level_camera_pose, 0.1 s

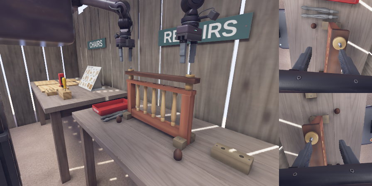R 192 8 569, 0 100 0, -76 0 -65, 56. L -84 8 889, 0 100 0, 76 0 65, 56. Base. Camera 406, 0 25 97, 100 0 0
R548502392500600500424500435056 L479502472500600500576500565056 B500500500

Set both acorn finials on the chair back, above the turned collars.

R541504384500600500424500435056 L471504465500600500576500565056
